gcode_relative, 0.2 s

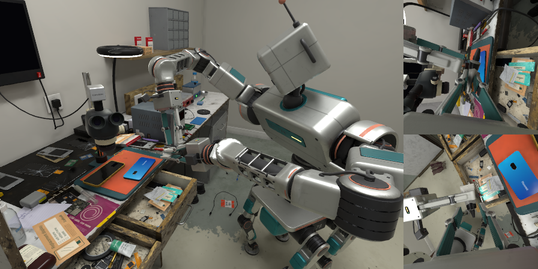R 668 -116 274, -4 36 -93, 46 -82 -33, 48. L 694 -87 232, 46 -82 -34, -17 30 -94, 14. Camera 894 608 654, -39 -82 -43, -91 41 3

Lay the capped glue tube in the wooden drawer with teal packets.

T1 G91 G1 X-0.6 Y4.4 Z-11.6
T2 G91 G1 X-0.1 Y0.0 Z0.0 A0.0 B0.0 C0.0 S12.8
